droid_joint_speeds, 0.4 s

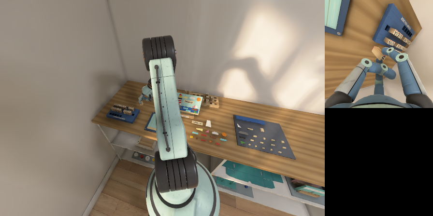R joints 67 42 94 47 50 -100, 324 -459 119, 47 17 -87, 88 -4 47, 27, tips 0 28 102, 16 7 150, -15 10 150. Torso joints 314. Base. Head -73 46. Camera -8 133 728, 20 -67 -72, -96 -28 0

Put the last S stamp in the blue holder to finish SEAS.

[-0.20, -0.09, 0.28, 0.35, -0.02, -0.81, 0.92, 0.000, 0.000, 0.000, 0.000, 0.000, 0.000, 0.000, 0.000, 0.000, 0.000, 0.000, 0.000, 0.000, 0.00, 0.00]
